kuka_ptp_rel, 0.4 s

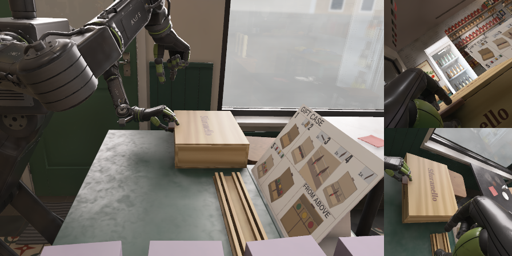R joints 93 50 -65 114 96 -77 12, 424 -116 1171, -1 0 -100, 57 82 0, 17, tips 15 24 124, 15 69 125, 6 43 74, -10 40 66, -21 39 59. L joints 35 62 -92 113 -75 -58 130, 450 200 895, 79 -23 -57, -55 17 -82, 13, tips 15 -27 124, 15 -67 126, 6 -43 74, -10 -40 66, -22 -39 59. Torso joints 468. Base. Camera 423 -901 1347, 9 92 -38, 100 -8 4

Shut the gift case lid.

R: PTP_REL {A1 0.03, A2 0.05, A3 0.03, A4 0.13, A5 0.01, A6 0.00, A7 0.08}
R: GRIP(17.5)
L: PTP_REL {A1 -1.33, A2 1.57, A3 -0.33, A4 2.50, A5 -0.87, A6 -1.32, A7 -0.76}
L: GRIP(10.7)
L: SET_index({index_x 0.8, index_y 1.0, index_z 0.0})
